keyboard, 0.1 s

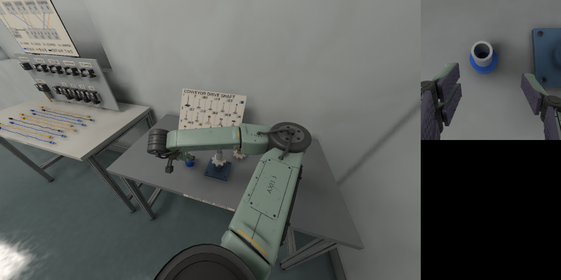R -117 492 454, 17 84 52, 95 0 -30, 71. Base. Camera 604, 0 65 76, 100 0 0

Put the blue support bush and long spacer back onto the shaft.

> a3 f4 w2
